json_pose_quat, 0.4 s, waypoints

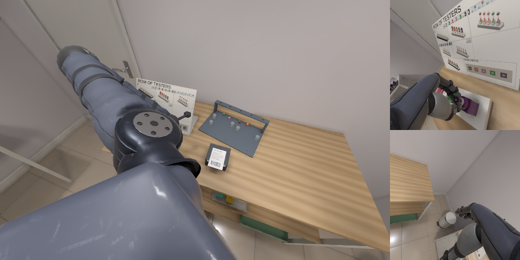R 351 -438 525, 0 0 -100, 100 0 0, 96, tips 15 -12 123, 21 106 124, 4 106 125, -13 107 122, -28 104 102. L 151 548 140, -2 6 -100, 19 -98 -6, 8, tips 15 -36 124, 24 -59 125, 6 -59 125, -10 -43 56, -22 -42 51. Base. Head 63 51. Camera 85 67 725, 29 56 -77, 89 -46 0
{"right": {"position": [0.351, -0.438, 0.525], "rotation": [0.000, -0.707, -0.707, 0.000], "gripper": 0.096, "thumb": [0.015, -0.012, 0.123], "index": [0.021, 0.106, 0.124], "middle": [0.004, 0.106, 0.125], "ring": [-0.013, 0.107, 0.122], "little": [-0.028, 0.104, 0.102]}, "left": {"position": [0.151, 0.548, 0.140], "rotation": [0.029, -0.995, -0.095, 0.010], "gripper": 0.008, "thumb": [0.015, -0.036, 0.124], "index": [0.024, -0.059, 0.125], "middle": [0.006, -0.059, 0.125], "ring": [-0.010, -0.043, 0.056], "little": [-0.022, -0.042, 0.051]}, "base": [0.000, 0.000, 0.000], "head": [1.094, 0.886]}

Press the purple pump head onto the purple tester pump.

{"right": {"position": [0.351, -0.437, 0.525]}, "left": {"position": [0.152, 0.548, 0.134], "gripper": 0.000, "thumb": [0.017, -0.055, 0.117], "index": [0.022, -0.049, 0.121], "middle": [0.006, -0.050, 0.121], "ring": [-0.011, -0.043, 0.056], "little": [-0.021, -0.041, 0.051]}, "head": [1.092, 0.885]}
